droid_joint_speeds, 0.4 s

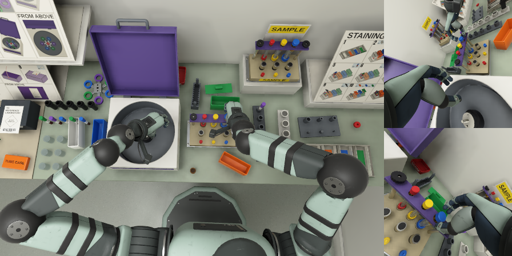R joints 142 6 46 114 44 2 11, 500 -41 160, 1 3 -100, 100 2 1, 33, tips 13 17 105, 20 62 106, 5 62 106, -8 34 55. L joints 162 57 35 128 41 -16 -56, 427 202 213, 0 -2 -100, -78 63 -1, 35, tips 13 -15 104, 20 -63 105, 5 -63 106, -8 -34 55. Torso joints 667. Base. Camera 228 81 1036, 25 1 -97, 4 -100 0

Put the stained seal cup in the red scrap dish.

[0.33, 0.32, 0.00, 0.21, -0.03, -0.20, -0.27, 0.59, 0.000, 0.000, 0.000, 0.000, 0.000, 0.000, 0.000, 0.000, 0.000, 0.000, 0.000, 0.000, -0.15, -0.12, 0.29, 0.10, 0.16, 0.16, 0.41, 0.57, 0.000, 0.000, 0.000, 0.000, 0.000, 0.000, 0.000, 0.000, 0.000, 0.000, 0.000, 0.000, -0.002, 0.000, 0.000, 0.000]
